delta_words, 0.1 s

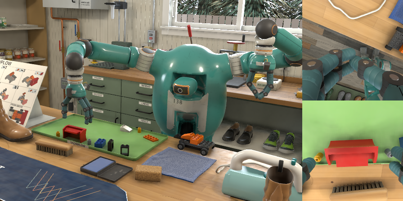R -293 444 1317, 1 100 0, 89 -1 -46, 106, tips 0 -62 146, 12 61 147, -12 61 146. L 402 286 1184, 1 100 0, -99 1 17, 0, tips 0 4 145, 12 -4 146, -12 -4 146. Base. Camera 541, 1 26 96, 100 -4 0

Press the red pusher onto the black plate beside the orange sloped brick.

R left 2 down 5 near 4 open 1t500500500i500500500m500500500 L left 8 up 5 away 3 tipaway 0t500499500i500502499m500502499
